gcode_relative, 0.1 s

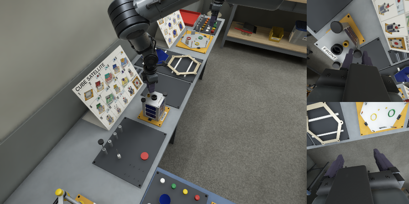R 170 -440 278, 0 0 -100, 0 -100 0, 94. L 335 226 151, 0 0 -100, 73 -69 0, 30. Base. Camera 21 858 862, 27 -59 -76, -90 -43 0

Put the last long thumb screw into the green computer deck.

T2 G91 G1 X0.2 Y-0.1 Z4.1 A0.0 B0.0 C11.5 S30.2
